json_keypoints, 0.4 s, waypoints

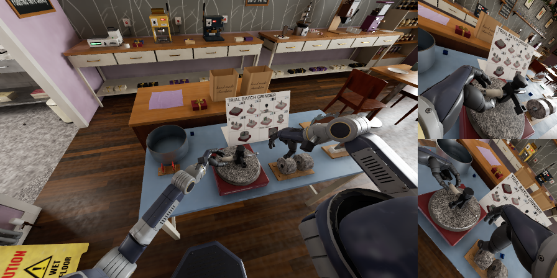R 399 -380 236, 0 0 -100, 94 34 0, 50, tips 15 14 124, 24 79 125, 6 79 125, -10 40 66, -22 39 59. L 472 -169 140, 2 -90 -44, -100 -2 0, 36, tips 15 -21 125, 24 -72 125, 6 -72 126, -10 -41 64, -21 -39 59. Base. Camera 111 -19 692, 67 -14 -73, -21 -98 0
{"right": {"points": [399.1, -379.9, 356.1, 366.3, -392.1, 236.1, 432.1, -368.3, 236.1], "thumb": [15.1, 14.3, 124.5], "index": [24.2, 79.1, 125.3], "middle": [6.4, 79.4, 125.2], "ring": [-9.8, 40.3, 65.7], "little": [-21.5, 39.2, 59.4]}, "left": {"points": [469.7, -60.7, 192.3, 443.9, -169.1, 139.8, 499.5, -168.1, 139.8], "thumb": [14.9, -21.3, 124.6], "index": [24.0, -71.9, 125.2], "middle": [6.2, -72.0, 125.6], "ring": [-9.6, -41.2, 64.2], "little": [-21.4, -38.8, 59.0]}, "base": [0.0, 0.0, 0.000]}

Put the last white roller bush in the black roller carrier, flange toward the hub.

{"right": {"points": [403.8, -274.5, 355.7, 374.1, -297.6, 236.5, 441.5, -278.7, 236.6], "thumb": [15.1, 15.3, 124.5], "index": [24.2, 78.1, 125.3], "middle": [6.4, 78.4, 125.2], "ring": [-9.9, 40.6, 65.8], "little": [-21.3, 39.3, 60.0]}, "left": {"points": [466.5, 16.9, 278.0, 435.0, -79.7, 208.3, 490.5, -81.9, 208.4], "thumb": [14.9, -20.3, 124.6], "index": [24.0, -72.9, 125.2], "middle": [6.2, -72.9, 125.6], "ring": [-9.5, -40.2, 65.3], "little": [-21.3, -38.8, 60.0]}, "base": [0.0, -0.2, 0.000]}
